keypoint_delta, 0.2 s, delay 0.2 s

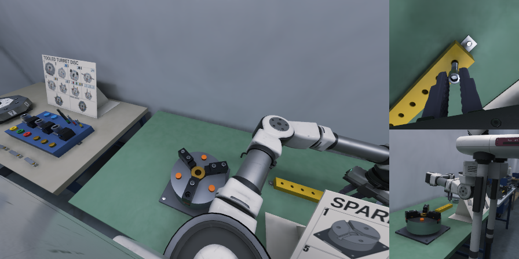R 584 526 182, 0 100 0, 58 0 -81, 15. Base. Camera 614, 0 70 72, 100 0 0

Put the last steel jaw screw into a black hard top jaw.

R473447514505500485495500516 B500500500
